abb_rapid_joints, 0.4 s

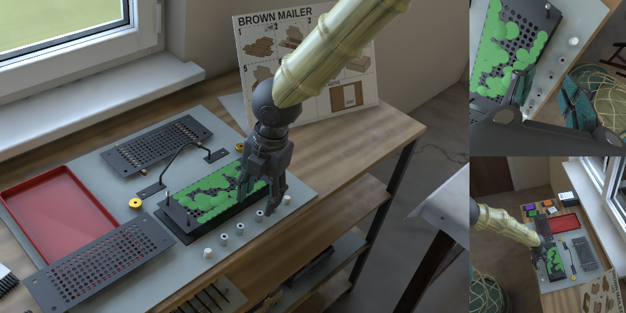R joints 153 8 3 127 -17 -28 103, 583 -235 79, 0 0 -100, -100 -3 0, 53. Torso joints 526. Base. Camera 283 406 798, 37 -65 -66, -82 -57 9
MoveAbsJ [153.2,7.6,2.8,126.7,-17.4,-27.9,102.7], vmax, fine, tool0;
g_MoveTo 52.8;
Set_torso [526.5];
Set_base [0.0,0.0,0.0];

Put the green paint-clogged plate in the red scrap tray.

MoveAbsJ [152.0,6.5,3.4,116.4,-12.2,-36.5,108.9], vmax, fine, tool0;
g_MoveTo 110.1;
Set_torso [525.5];
